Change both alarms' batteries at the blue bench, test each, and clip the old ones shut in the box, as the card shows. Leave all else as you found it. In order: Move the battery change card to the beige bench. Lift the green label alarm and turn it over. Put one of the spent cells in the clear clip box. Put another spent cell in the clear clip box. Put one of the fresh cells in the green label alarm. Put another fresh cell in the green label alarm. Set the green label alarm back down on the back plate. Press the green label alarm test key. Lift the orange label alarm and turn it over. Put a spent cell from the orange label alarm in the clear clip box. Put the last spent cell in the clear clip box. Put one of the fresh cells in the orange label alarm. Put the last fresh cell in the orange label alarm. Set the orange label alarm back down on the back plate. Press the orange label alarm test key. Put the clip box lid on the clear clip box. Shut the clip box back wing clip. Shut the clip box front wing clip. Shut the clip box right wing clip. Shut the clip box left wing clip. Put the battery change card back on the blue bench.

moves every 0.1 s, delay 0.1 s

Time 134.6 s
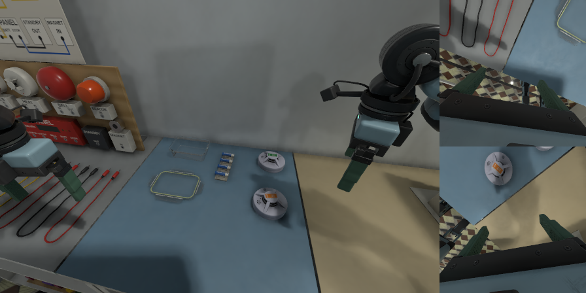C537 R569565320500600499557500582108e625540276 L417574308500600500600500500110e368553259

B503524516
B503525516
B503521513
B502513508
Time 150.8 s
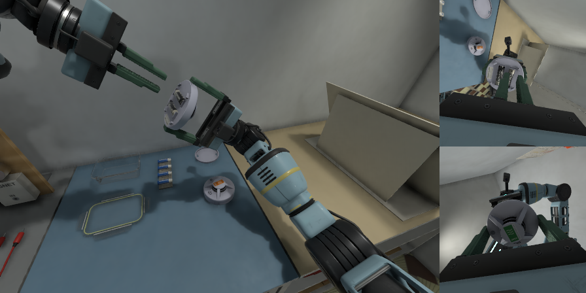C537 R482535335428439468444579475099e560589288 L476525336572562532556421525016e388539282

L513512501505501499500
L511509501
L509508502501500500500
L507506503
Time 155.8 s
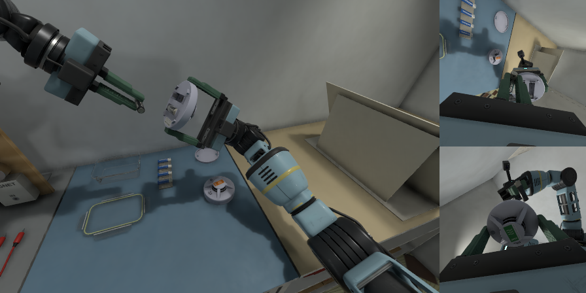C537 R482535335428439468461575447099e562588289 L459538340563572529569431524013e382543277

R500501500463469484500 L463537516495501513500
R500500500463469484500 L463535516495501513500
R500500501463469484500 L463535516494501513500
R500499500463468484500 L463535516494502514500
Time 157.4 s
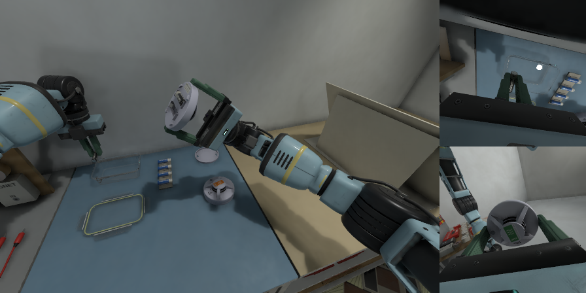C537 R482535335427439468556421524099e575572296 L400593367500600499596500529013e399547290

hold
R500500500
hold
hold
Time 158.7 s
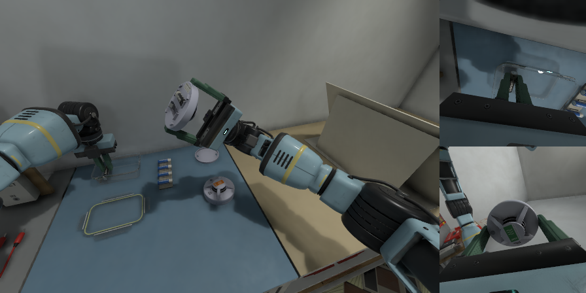C537 R482535335428439468556421525099e575572296 L402612367500600500596500529020e400556290

L500500500
hold
hold
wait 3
L500490500
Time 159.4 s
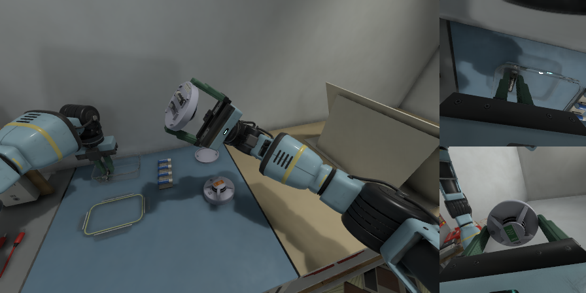C537 R482535335428439468556421525099e575572297 L402613367500600500596500529017e400556290

L500478500
L503467499500499498500
L508461496501499497500
L518458491502499494500
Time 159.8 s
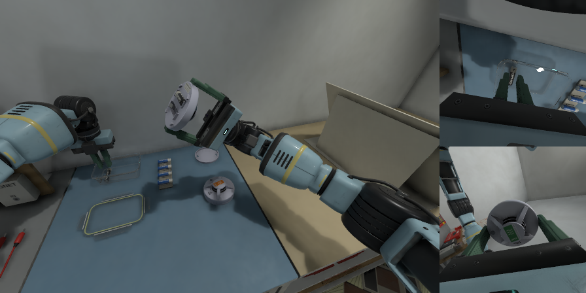C537 R482535335428439468556421525099e575572297 L403605367501600501596499529017e398553289

L526460486503499491500
L531462484504499489500
L533462484505499488500
L533461483505499488500
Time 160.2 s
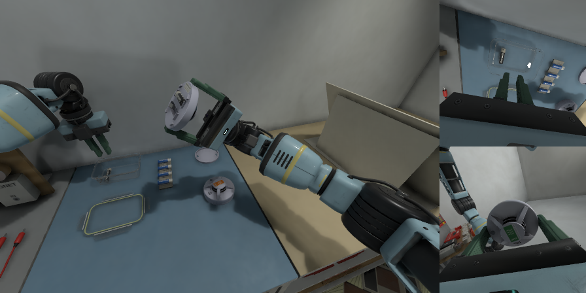C537 R482535335428439468556421525099e575572297 L413587361512599506594487530017e390548284

L533461483504499488500
L534461483504499488500
L534461483504499488500
L533461483505499488500e492492493
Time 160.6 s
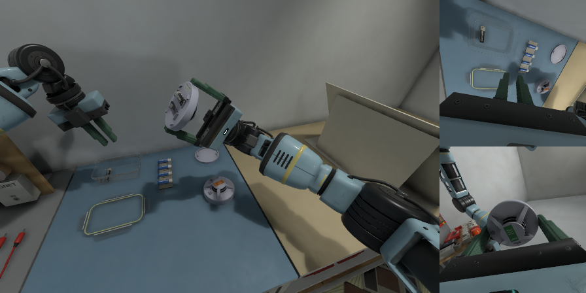C537 R482535335428439468556421525099e575572297 L428570354529595513590469530017e385546280

L533461483505499487500
L533460483504499488500
L533460484504499488500
L534460484505499488500
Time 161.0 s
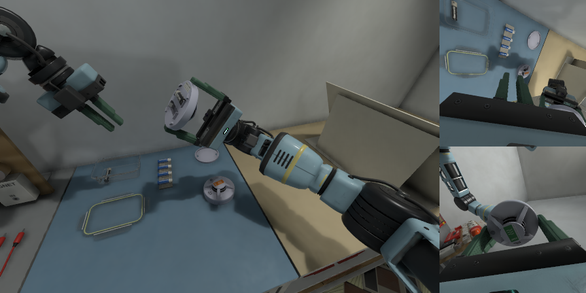C537 R482535335428439468556421525099e575572297 L442552346544587521583451528017e382542277

L533460483505499488500
L532460482505499488500
L533461483505499488500
L537465486505499487500e504493503
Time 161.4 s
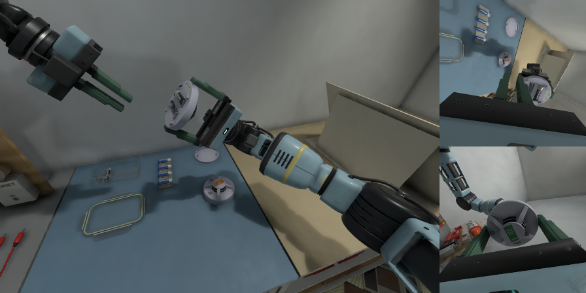C537 R482535335428439468556421525099e575572297 L456534338558576528572436525017e382540277

L539473491505499487500
L533491499505499489500
L524506506504500492500
L513509506
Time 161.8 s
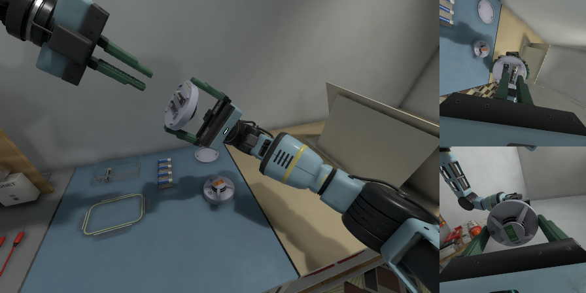C537 R482535335428439468556421525099e575572297 L472524334570562534559422521017e385539280

L504503502500500498500
hold
L499500500
hold
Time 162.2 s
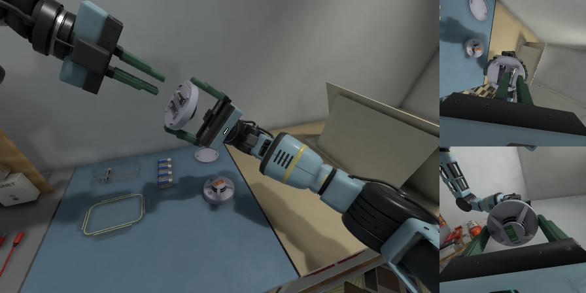C537 R482535335428439468556421525099e575572297 L475526335573559535556419520017e386541280

hold
hold
hold
L507506502500501500500
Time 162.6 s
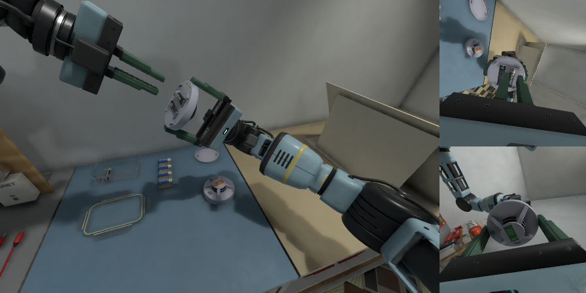C537 R482535335428439468556421525099e575572296 L475526335573559535556419520017e386541280

L515511503
L516512504499501500500
L512509503
L509507503
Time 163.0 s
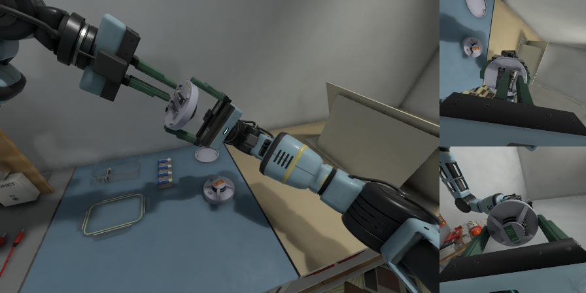C537 R482535335428439468556421525099e575572296 L480530337573559533556420520017e388542282

L507506503
L504504502
hold
L501501500500500500493
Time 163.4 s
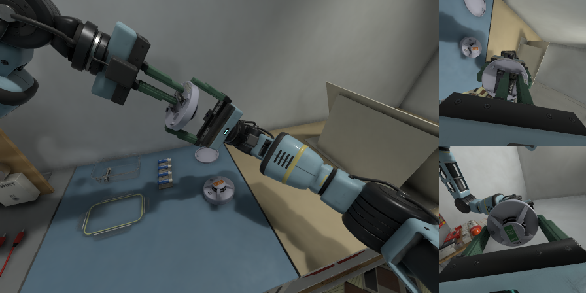C537 R483535335427439468556421525099e575572296 L483532338573559533556419520017e390543284

hold
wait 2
L501500500500500500497
L500499499501498500497
L499498498503496501497
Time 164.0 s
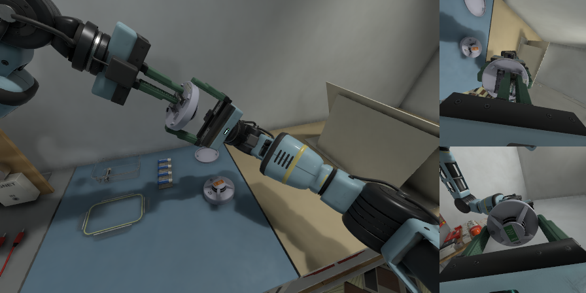C537 R483535335427439468556421525099e575572296 L483532338573559533556420520012e390543284

L498498497504495501505
L498498497504495501500
L498498498503496501500
L499498498503496501500
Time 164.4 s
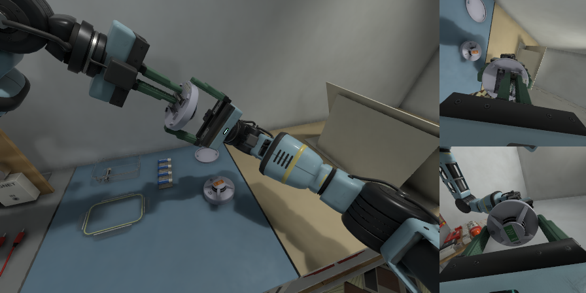C537 R482535335428439467556421525099e575572297 L482531337570558541556419520012e388542282

hold
L500499499500500500510
L500499499500500500505
hold
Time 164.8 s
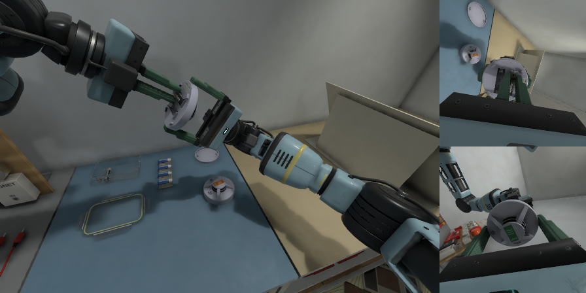C537 R482535335428439467556421525099e575572297 L482531337568558546556419520015e387542282

hold
hold
hold
L500501501499502500500
L502503502495507499500
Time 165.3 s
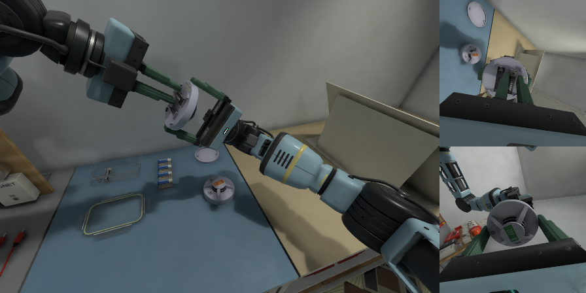C537 R482535335428439468556421525099e575572296 L482530336568558546556419520017e387542282

L504504502492511497500
L504503502494508498500
hold
hold
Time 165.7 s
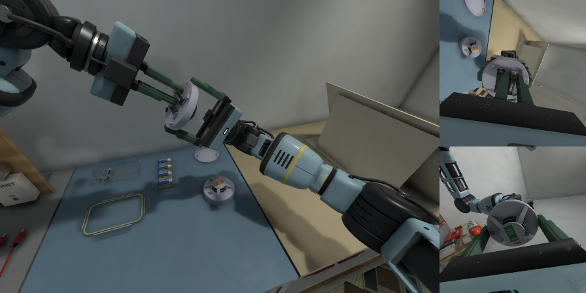C537 R482535335427439468556421525099e575572296 L483532337573559533556420520017e390543284

hold
L501501500500500499483
hold
hold
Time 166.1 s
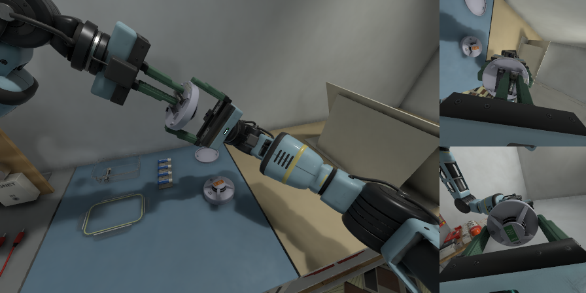C537 R483535335428439468556421525099e575572296 L483532337574559533556419520013e390544284

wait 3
L499499500
L498498500
L496497499
L494495498
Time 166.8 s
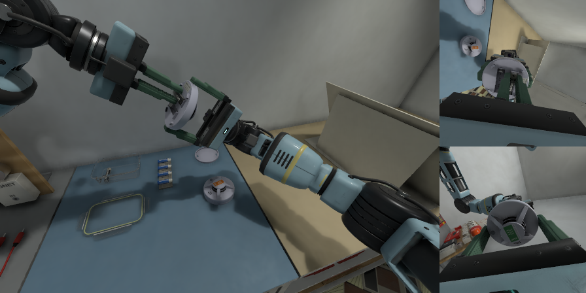C537 R482535335428439468556421525099e575572297 L482531337574559532556419520013e390544284

L491493498
L487492497500500501500
L476496498499500503500e488493490
L466502501498500506500
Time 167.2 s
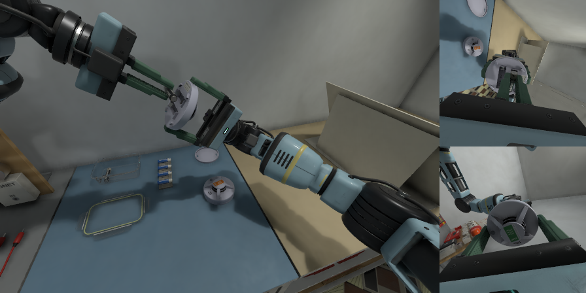C537 R482535335428439468556421525099e575572296 L478529336573560532557420520013e388543282

L462517508496501510500
L463533516495501513500
L464540520494501514500
L464540520494501515500
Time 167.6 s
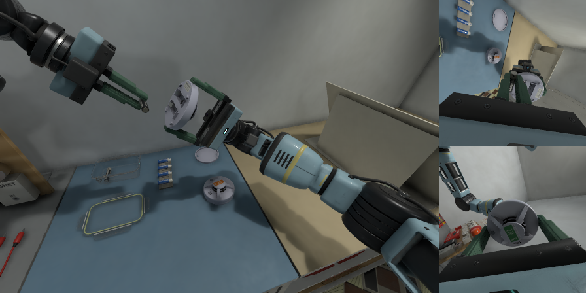C537 R482535335428439468556421525099e575572297 L461538341563572528568431524013e383542278

L464540519494501515500
L464539519495501515500
L463539519495501515500
L463539519494501515500
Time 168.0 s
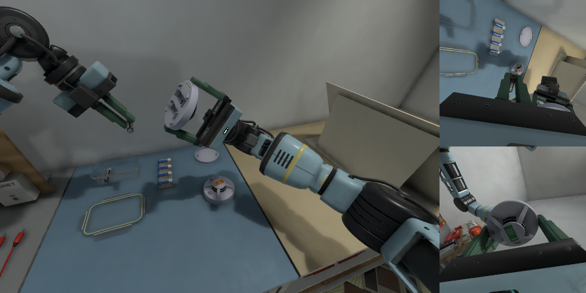C537 R482535335428439468556421525099e575572297 L445555349546587520582450528013e385544280

L463538519494501515500
L463537519495501515500
L463537519495501515500
L463538519495501514500
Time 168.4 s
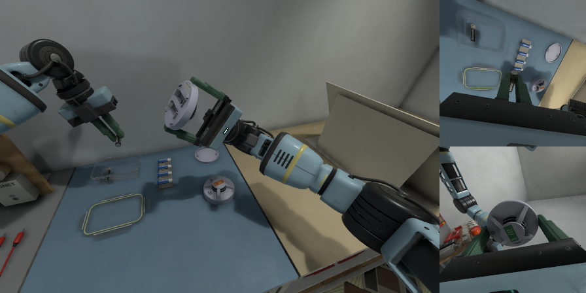C537 R482535335428439468556421525099e575572297 L429572358526596511591472530013e389545283

L463537520495501515500
L464536519495501515500
L471529516496501512500
L478521512497501509500
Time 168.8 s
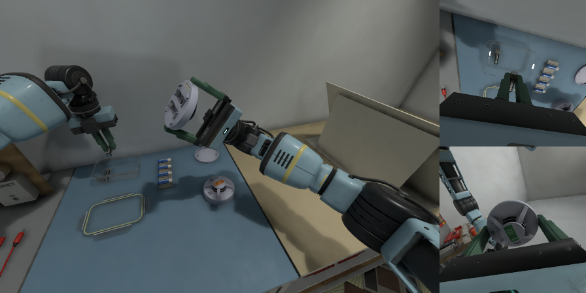C537 R482535335428439468556421525099e575572296 L413588366506600502595494530013e397546289

L488511507
L497503503501500502500
hold
hold
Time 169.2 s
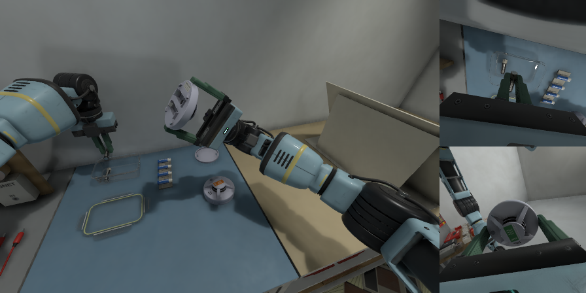C537 R482535335428439468556421525099e575572296 L409592369500600501596500529013e403546292

hold
L501512500499500500500
L501525500
L501536500
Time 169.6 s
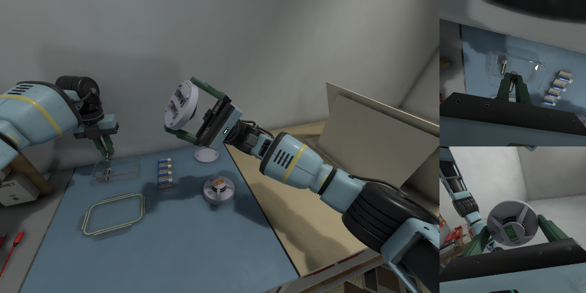C537 R482535335428439468556421525099e575572297 L409596369500600500596500529013e403547292

L501539500
L501533500
L500522500500500500510
L500511500500500500504
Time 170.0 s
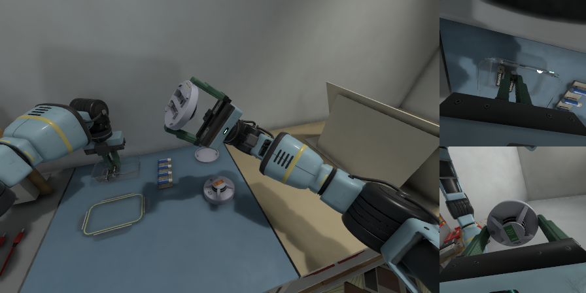C537 R482535335428439468556421525099e575572296 L409611369500600500596500529013e404554292

hold
hold
hold
hold
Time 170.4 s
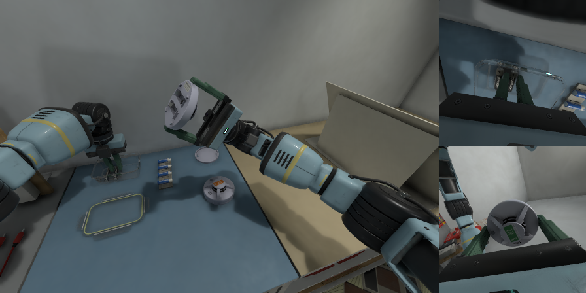C537 R482535335428439468556421525099e575572297 L409612369500600499596500529017e405556292

hold
hold
L500490500
L500479500
L503468501501497499500
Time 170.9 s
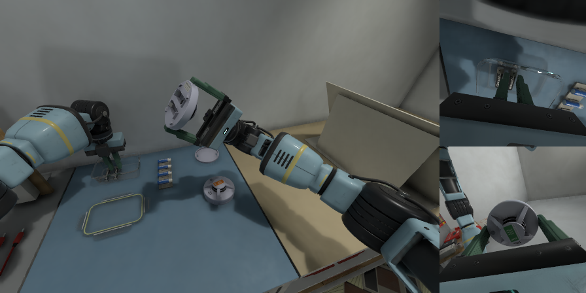C537 R482535335428439468556421525099e575572296 L409609369500600499596500529017e405555292

L506464502501494499500
L511473503501489500500
L516487504501484500500
L517496504501482499500
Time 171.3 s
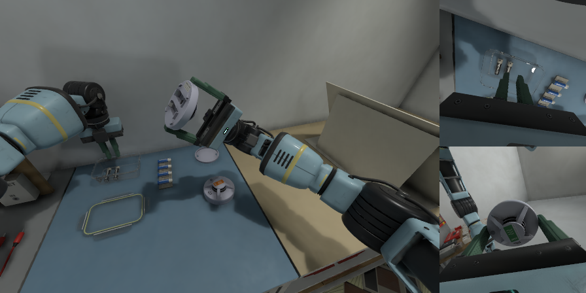C537 R482535335428439468556421525099e575572297 L413597370500600501591499541017e404549293

L516499504501482499503
L517500504501482500500
L518501505502482500500
L517501505502482499500
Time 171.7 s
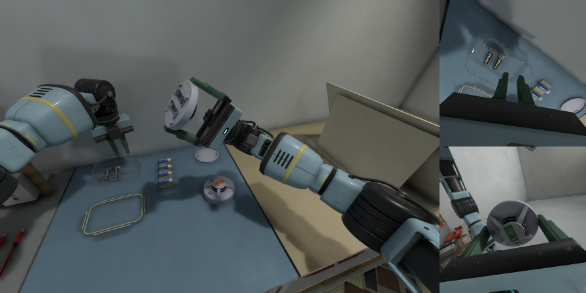C537 R482535335428439468556421525099e575572297 L420596372501600503576498565020e407549294

L516501504502481499500
L516500504501481499500
L517500504501482499500
L517500504502482500500
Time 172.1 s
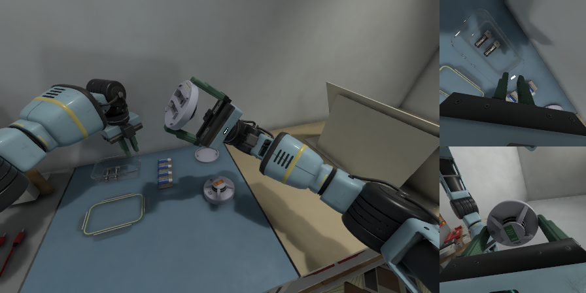C537 R482535335428439468556421525099e575572297 L427597374501600505555495584020e411549295

L517501504502482500500
L516501505502482499500
L516500505502482499500
L516500504501482500500
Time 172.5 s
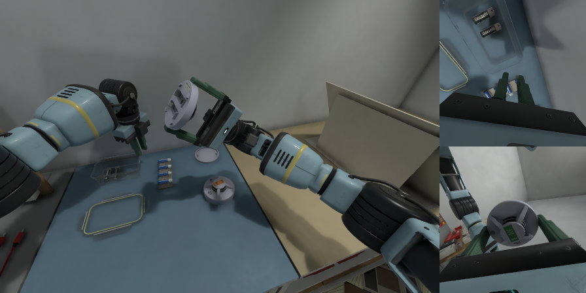C537 R482535335428439468556421525099e575572297 L435597376501600508530492595020e414550297

L517500504501482500500
L517501504502482499500
L517501504502482499500
L516501504502482500500
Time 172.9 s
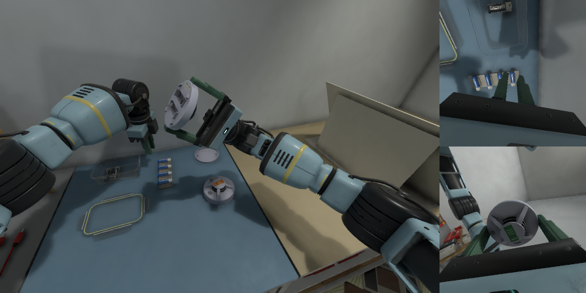C537 R482535335428439468556421525099e575572296 L442597377499599510502490599020e420550298

L516500504502482500503
L513500503501485499500
L510500502501489499500
L505500502
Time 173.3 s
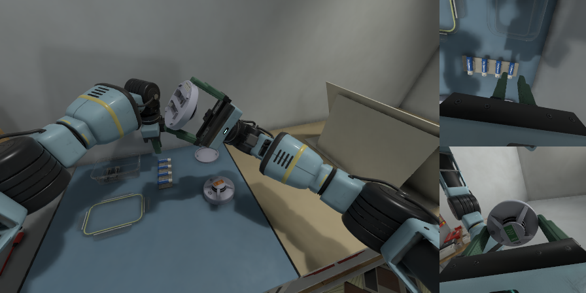C537 R482535335428439468556421525099e575572296 L448597379498599511478488597023e426549299

L502500501500499500500
hold
hold
hold
L501509501499499500500
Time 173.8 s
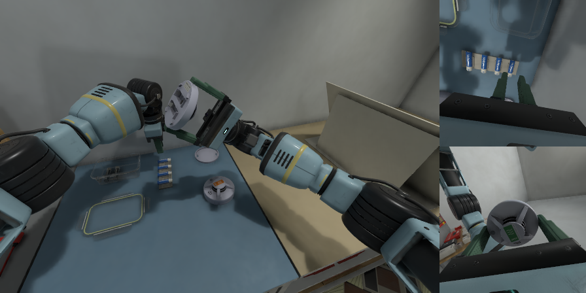C537 R482535335428439468556421525099e575572296 L449597379497599512475488596023e427549300

L503519502
L505526503499499500500
L504527503
L503524501
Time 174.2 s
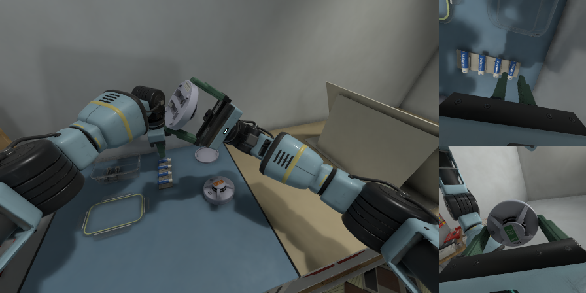C537 R482535335428439468556421525099e575572296 L450604380497599510473490596023e432552300

L500518500
L500510500
hold
hold
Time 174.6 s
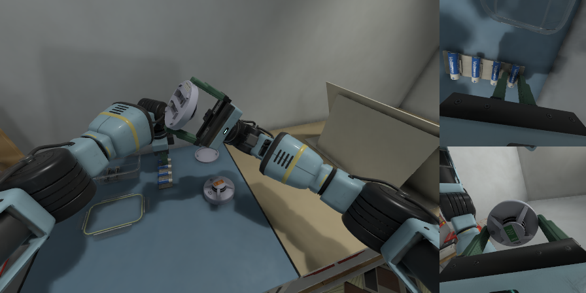C537 R482535335428439468556421525099e575572296 L451612381497599510473490596023e435555300

L500499500500499501477
hold
L500500500500500500500
L500500500
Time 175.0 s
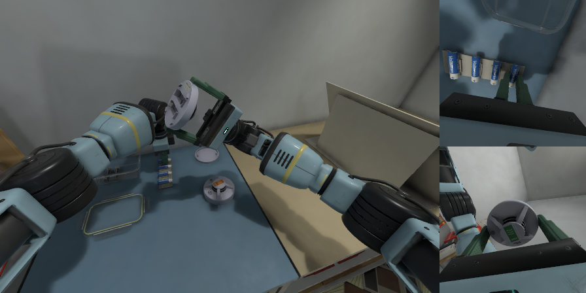C537 R482535335428439468556421525099e575572297 L451612381496599510473489596013e435555300

hold
hold
L500489500
L500478500500501500500
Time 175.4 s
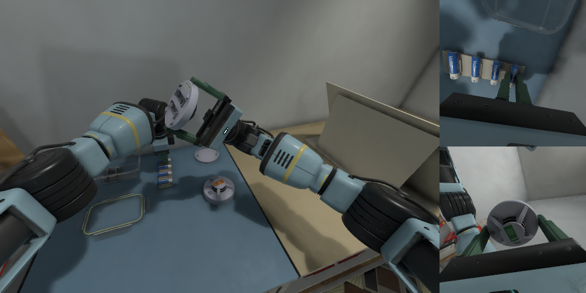C537 R482535335428439468556421525099e575572296 L451612381497599510473490596012e435555300

L501470497502504499500
L503468494504508497500
L502466491506510496500
L503464489508513496500
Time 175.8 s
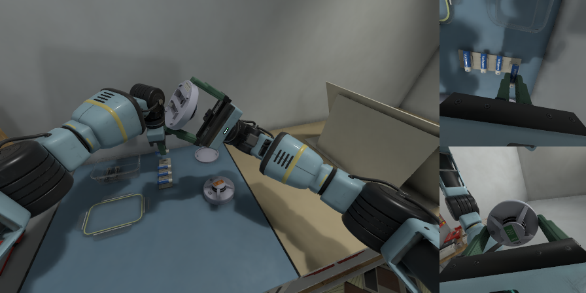C537 R482535335428439468556421525099e575572296 L452599379500599515481485597012e426551299

L504462487509515496500
L505461486509516495500
L505461486509516495500
L504462486509516495500
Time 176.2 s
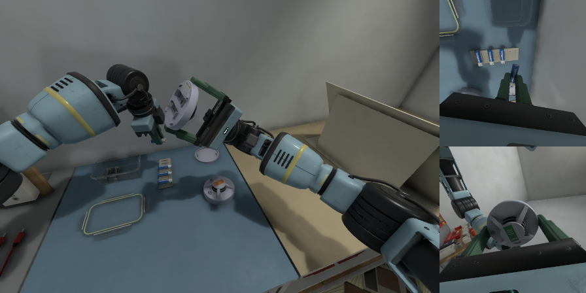C537 R482535335428439468556421525099e575572297 L454582373511596528501472596012e409548295

L504461485509516495500
L505461485509516495500
L506462484509516496500
L506463483509516496500
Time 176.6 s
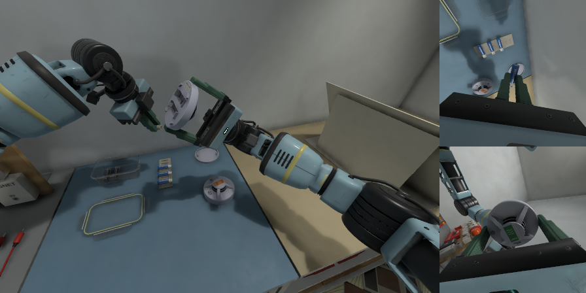C537 R482535335428439468556421525099e575572297 L456565366525590537522458588012e399545290

L505463482509515495500
L505464481509516495500
L506465479509516496500
L506467477509516496500
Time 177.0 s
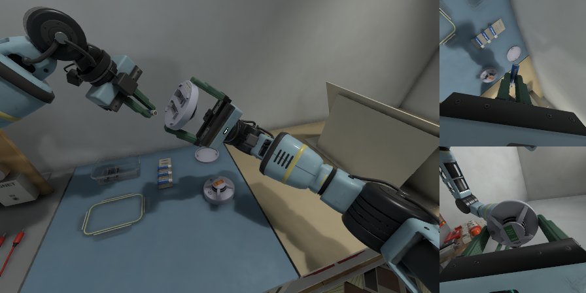C537 R482535335428439468556421525099e575572297 L458549357540582541538444574012e392542285

L506469475509516495500
L507471472509516495500
L507473470509516495500
L507475469509516495500
